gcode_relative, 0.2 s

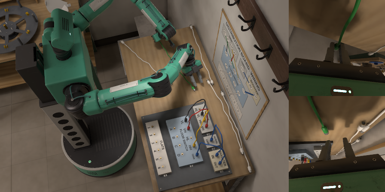R 723 -135 42, 22 -62 -75, 94 34 0, 32. L 574 277 38, -24 62 -75, -93 -37 0, 14. Base. Camera 339 -1004 1542, 4 50 -87, 97 -22 -9

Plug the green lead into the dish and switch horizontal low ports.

T2 G91 G1 X0.0 Y0.0 Z0.0 A0.0 B0.0 C0.0 S0.0
